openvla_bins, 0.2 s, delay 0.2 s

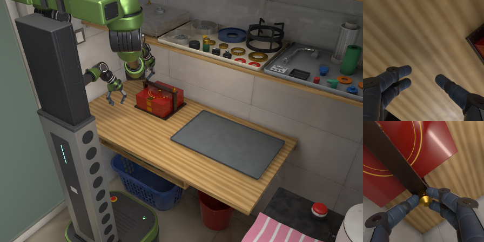R -228 -272 2099, -20 77 60, -89 11 -43, 10, tips 0 -14 145, 12 13 146, -12 14 146. L -390 -115 2011, 0 81 59, 99 -8 10, 38, tips 0 28 146, 12 -27 146, -12 -27 147. Base. Camera 1183, -1 -81 -59

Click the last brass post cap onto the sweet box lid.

128 128 128 128 128 128 39 128 125 128 128 130 128 128 131 128 128 128 128 128 128 128 76 128 128 128 128 128 128 128 128 128 128 128 128
